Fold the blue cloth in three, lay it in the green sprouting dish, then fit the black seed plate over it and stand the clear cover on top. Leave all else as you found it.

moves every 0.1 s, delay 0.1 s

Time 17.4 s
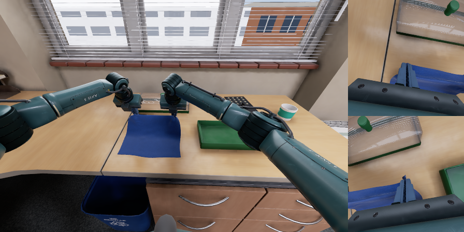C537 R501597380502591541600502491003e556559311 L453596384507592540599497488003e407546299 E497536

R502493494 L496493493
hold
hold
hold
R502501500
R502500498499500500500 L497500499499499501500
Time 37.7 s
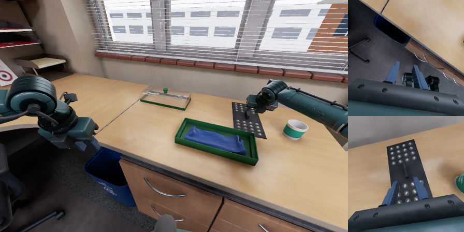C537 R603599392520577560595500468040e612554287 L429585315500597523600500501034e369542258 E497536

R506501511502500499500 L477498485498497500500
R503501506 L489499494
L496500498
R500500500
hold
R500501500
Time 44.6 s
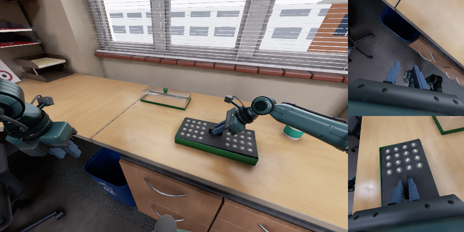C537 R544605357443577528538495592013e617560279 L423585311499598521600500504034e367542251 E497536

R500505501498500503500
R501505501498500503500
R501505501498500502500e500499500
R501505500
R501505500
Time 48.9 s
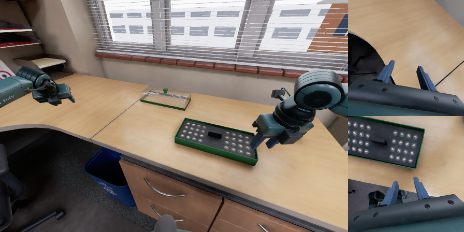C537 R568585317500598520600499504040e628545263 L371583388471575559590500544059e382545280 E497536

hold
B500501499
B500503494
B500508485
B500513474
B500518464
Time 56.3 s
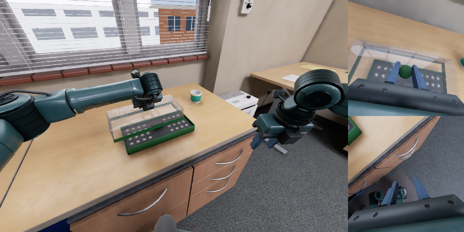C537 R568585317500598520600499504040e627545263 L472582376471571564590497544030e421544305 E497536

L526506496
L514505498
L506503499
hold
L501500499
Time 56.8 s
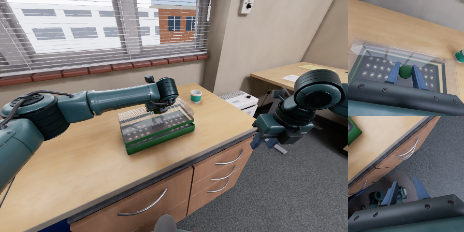C537 R568585317500598520600499504040e628545263 L479585375471571564590497544030e428545306 E497536

hold
hold
L500501501
L501502502
L502503503
L502504503
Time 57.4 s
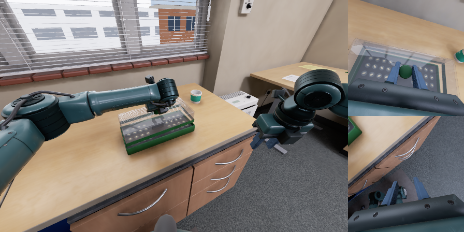C537 R568585317500598520600499504040e628545263 L480586376471571564590497544030e428545306 E497536

L501505502
L500505500
L500503497
L499502495
L498501495
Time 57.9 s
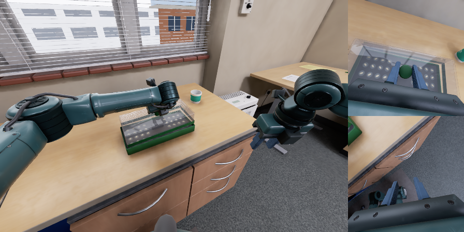C537 R568585317500598520600499504040e627545263 L480588376471571564590497544030e428546306 E497536

L499502497499500500500
L499504500498500500500
L500505502497500500500
L500505502496500500500
L501505502496500500500
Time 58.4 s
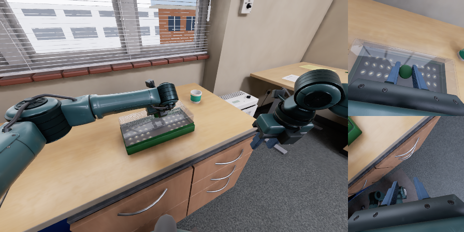C537 R568585317500598520600499504040e628545263 L480590375471573562590498544030e429547306 E497536

L500505502
L500505502499500500500
L500505502499500500500
L501505502
L501505501
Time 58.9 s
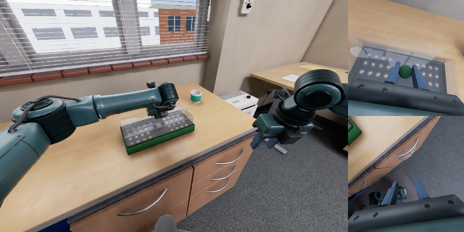C537 R568585317500598520600499504040e628545263 L480592376471575559590500544030e430548306 E497536

L500500500
hold
hold
hold
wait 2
L500501499500500500523
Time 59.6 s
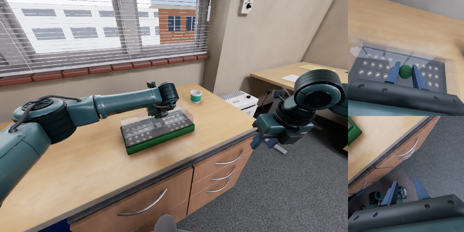C537 R568585317500598520600499504040e627545263 L480592376471575559590500544030e430548306 E497536

hold
hold
hold
L500499500500500500506
L501496498
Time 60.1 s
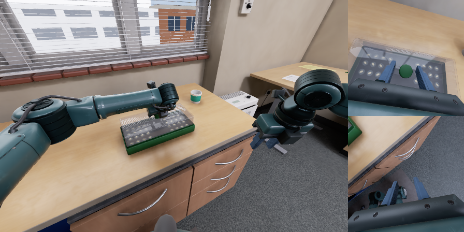C537 R568585317500598520600499504040e627545263 L480593376471575559590500544058e430548306 E497536

L502491496
L502483490
L500477483
L495473473
L490473465
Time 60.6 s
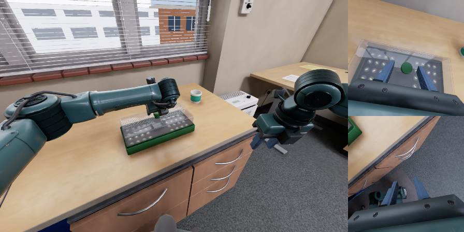C537 R568585317500598520600499504040e627545263 L480585371471575560590500544060e426543306 E497536

L487473461
L486475462
L489481470e481480492
L492489481
L496495491
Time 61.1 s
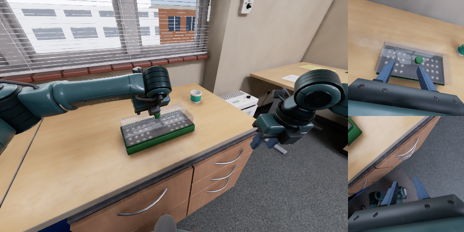C537 R568585317500598520600499504040e628545263 L474573354471575560590500543060e417537303 E497536

L499499497
hold
hold
L500500500500500499500
hold
hold
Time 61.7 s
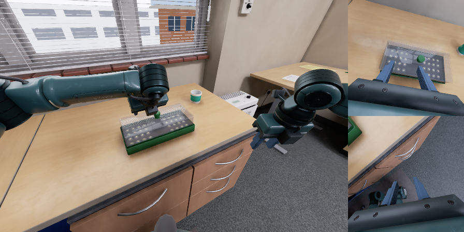C537 R568585317500598520600499504040e627545263 L473572352471575560590500544060e415535302 E497536

hold
hold
hold
hold
hold
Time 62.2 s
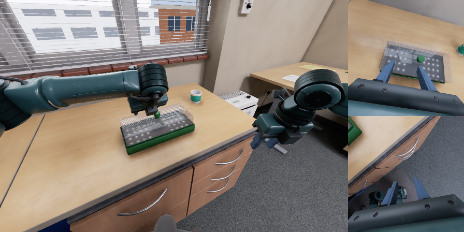C537 R568585317500598520600499504040e627545263 L473572352471575560590500544060e415535302 E497536

hold
hold
hold
hold
hold
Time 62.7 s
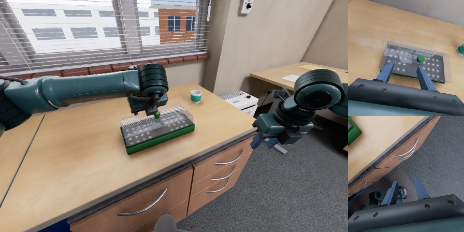C537 R568585317500598520600499504040e627545263 L473572352471575560590500544060e415535302 E497536

done
